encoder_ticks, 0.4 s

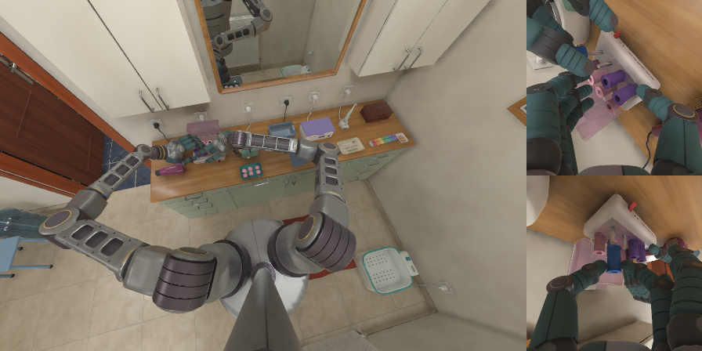R joints 42 102 69 105 40 -54 125, 784 138 168, 53 46 -71, -66 75 -1, 29, tips 0 -31 231, 37 124 232, 0 27 235, -37 124 232. L joints 64 80 59 84 -52 37 -66, 793 283 121, 36 -60 -71, -36 61 -70, 99, tips 0 65 232, 37 -62 235, 0 -62 235, -37 -62 235. Torso joints 283. Camera 36 -12 1163, 41 -10 -91, -23 -97 0
2530,3213,2834,3248,2505,1436,3468,29,0,-31,231,37,124,232,0,27,235,-37,124,232,2778,2956,2724,3001,1454,2475,1301,99,0,65,232,37,-62,235,0,-62,235,-37,-62,235,283

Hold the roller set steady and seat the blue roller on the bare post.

2535,3220,2829,3237,2501,1452,3462,14,0,-25,229,37,123,232,0,17,231,-37,124,233,2781,2961,2726,2999,1454,2475,1294,106,0,72,232,37,-62,235,0,-62,235,-37,-62,235,283
